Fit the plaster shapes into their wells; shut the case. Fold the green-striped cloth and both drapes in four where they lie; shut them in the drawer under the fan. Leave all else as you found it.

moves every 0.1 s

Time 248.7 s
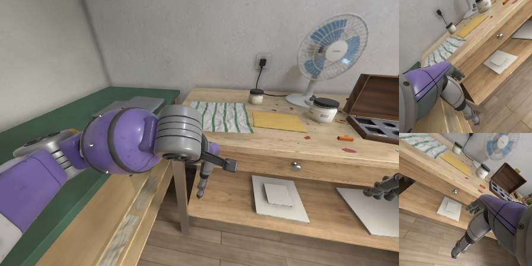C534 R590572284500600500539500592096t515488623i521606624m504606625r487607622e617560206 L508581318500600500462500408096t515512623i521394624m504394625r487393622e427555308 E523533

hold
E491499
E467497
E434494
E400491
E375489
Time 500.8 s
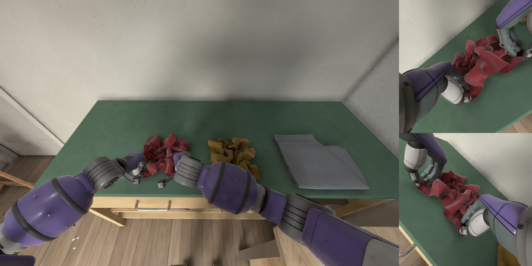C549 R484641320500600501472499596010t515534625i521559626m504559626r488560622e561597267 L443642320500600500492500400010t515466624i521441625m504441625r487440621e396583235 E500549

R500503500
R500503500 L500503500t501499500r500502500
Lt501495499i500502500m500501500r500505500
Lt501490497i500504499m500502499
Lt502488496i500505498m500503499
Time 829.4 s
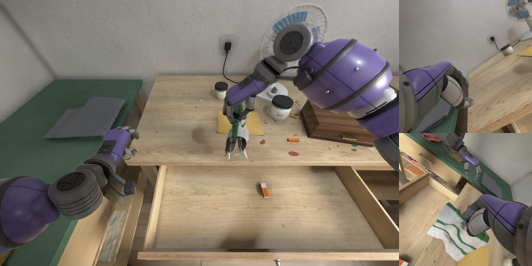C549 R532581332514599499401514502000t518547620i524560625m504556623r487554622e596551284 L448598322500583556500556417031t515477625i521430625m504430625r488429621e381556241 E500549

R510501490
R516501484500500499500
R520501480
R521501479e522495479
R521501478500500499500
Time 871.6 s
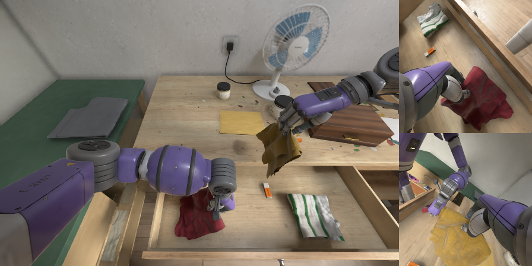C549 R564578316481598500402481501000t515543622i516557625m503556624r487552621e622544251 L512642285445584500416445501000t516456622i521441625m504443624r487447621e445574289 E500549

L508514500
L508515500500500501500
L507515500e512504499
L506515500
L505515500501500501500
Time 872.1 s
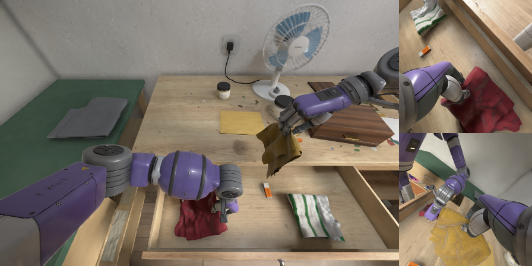C549 R564578316481598500402481501000t515543622i516557625m503556624r487552621e622544251 L515650285444583500417444501000t516456622i521441625m504443624r487447621e451576288 E500549

L504513500
L503511500500500500500
L502509500
L501506500
L501503500
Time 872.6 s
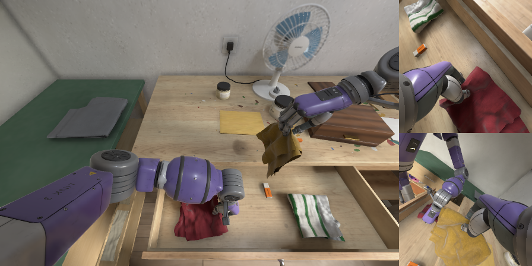C549 R564578316481598500402481501000t515543622i516557625m503556624r487552621e622544251 L517655285443582500418443500000t516456622i521441625m504443624r487447621e454579286 E500549

hold
hold
hold
L498500500500500499500t502479489i499517493m500507497
L497501500500500498500t501491496i499510497m500503499r500497501
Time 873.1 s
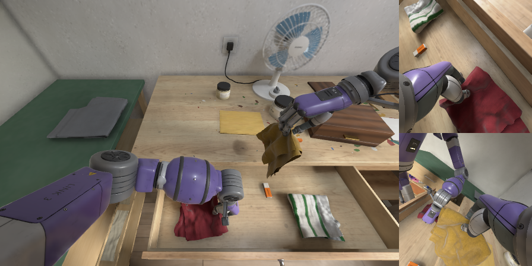C549 R564578316481598500402481501000t515543622i516557625m503556624r487552621e622544251 L517655285444583500417444500000t516456622i521441625m504443624r487447621e454579286 E500549

L497501500500500497500t499507501i500500499m500497500r500492501
L498501500500500496500t499511502i500499500m500497501r500493500
L499500500500500496500t499517503i500493501m500492501r500492500
L500500500500500496500t500510502i500496501m500496501r500497500
L502499500500500496500t500509500i500493500m500493500r500493500
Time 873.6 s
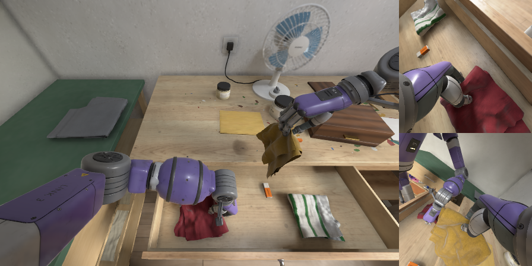C549 R564578316481598500402481501000t515543622i516557625m503556624r487552621e622544251 L516656285450587500413450500019t515471625i521437626m504436626r487437622e449579286 E500549

L503499500500500497500t500501500i500499500m500499500r500498500
L505499500500500496500t500505500i500494500m500494500r500493500
L508499500500500495500t500501500i500498500m500498500r500498500
L511498500500500495500t500506500i500493500m500494500r500493500
L513497499500500496500t500501500i500499500m500499500r500499500
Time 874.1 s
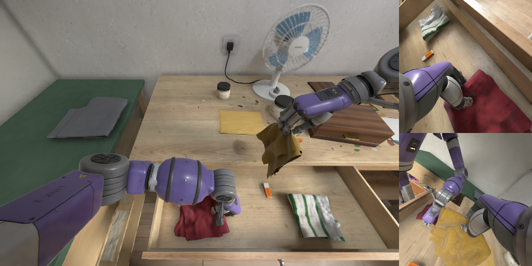C549 R564578316481598500402481501000t515543622i516557625m503556624r487552621e622544251 L521655285457590500410457500031t515476624i521430626m504430625r487430622e448580285 E500549

L513496500500500495500t500504500i500496500m500496500r500496500
L513494500500500495500
L511489500500500494500
L510484500500500493500
L506479501500500493500
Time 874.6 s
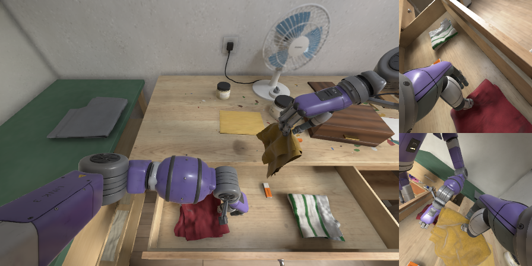C549 R564578316481598500402481501000t515543622i516557625m503556624r487552621e622544251 L527650285467594500406467501036t515479624i521428625m504427625r487427622e448580285 E500549

L503474500500500492500e486491505
L497471500500500492500e480489506
L492468500500500492500
L486467501500500492500
L480466502500500492500
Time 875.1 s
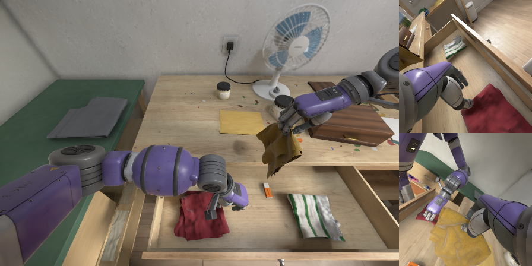C549 R564577316480598500402480501000t515543622i516557625m503556624r487552621e622544251 L524633285481598501402481500036t515479624i521428625m504427625r487427622e437574287 E500549

L473469503499500492500
L467471503499500492500
L461473504500500493500
L459475504500500493500
L458478504499500493500
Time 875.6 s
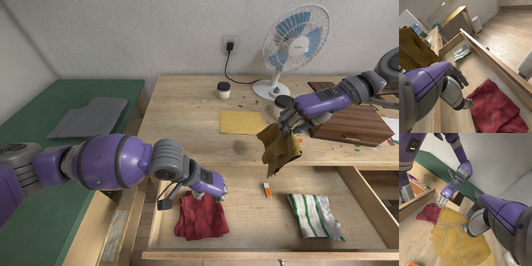C549 R564578316480598500402480501000t515543622i516557625m503556624r487552621e622544251 L505618287496600501400496501036t515479624i521428625m504427625r487427622e413566281 E500549

L458480505499500494500
L461484504e463475478
L466487503500500499500e472477481
L475492503
L483495502
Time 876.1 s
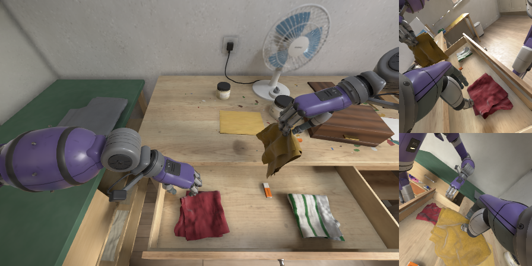C549 R564578316481598500402481501000t515543622i516557625m503556624r487552621e622544251 L488612289500600501400500500036t515479624i521428625m504427625r487427622e394554270 E500549

L492498501
hold
hold
L500500500
R500500499
R497501495500500501500
